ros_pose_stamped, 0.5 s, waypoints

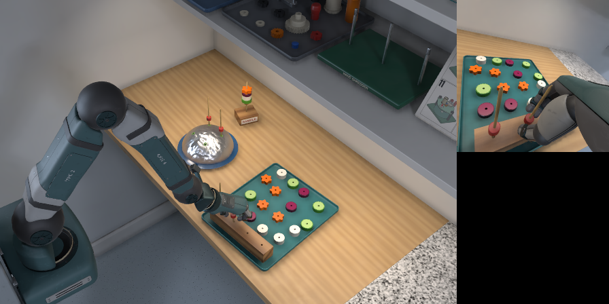R 545 -85 81, 19 27 -94, 79 -61 -2, 24, tips 15 27 124, 21 66 125, 4 66 125. Camera -37 -920 1316, 40 59 -70, 82 -57 -1
pose: {position: {x: 0.5447, y: -0.0851, z: 0.0809}, orientation: {x: -0.885, y: -0.433, z: -0.148, w: 0.081}}
gripper: {position: 0.0238}
thumb: {thumb_x: 0.0155, thumb_y: 0.0274, thumb_z: 0.1242}
index: {index_x: 0.0208, index_y: 0.0661, index_z: 0.1251}
middle: {middle_x: 0.0040, middle_y: 0.0662, middle_z: 0.1253}

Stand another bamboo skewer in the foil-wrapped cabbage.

pose: {position: {x: 0.5445, y: -0.0849, z: 0.0813}, orientation: {x: -0.885, y: -0.433, z: -0.148, w: 0.081}}
gripper: {position: 0.0136}
thumb: {thumb_x: 0.0155, thumb_y: 0.0324, thumb_z: 0.1242}
index: {index_x: 0.0207, index_y: 0.0612, index_z: 0.1252}
middle: {middle_x: 0.0040, middle_y: 0.0601, middle_z: 0.1254}
